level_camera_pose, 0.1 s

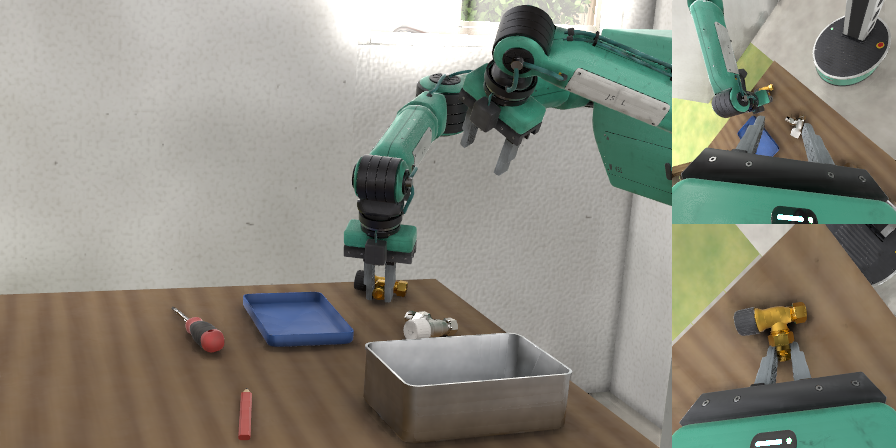R 102 540 1770, 6 97 25, 97 0 -23, 20. L 227 263 1572, -9 80 59, 70 48 -54, 56. Camera 558, 1 24 97, 100 -6 0
R525635692506597525597500477020 L557566643491580559570548446056

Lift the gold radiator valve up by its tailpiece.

R525630692506597525597500477000 L557567644491580560569548446056
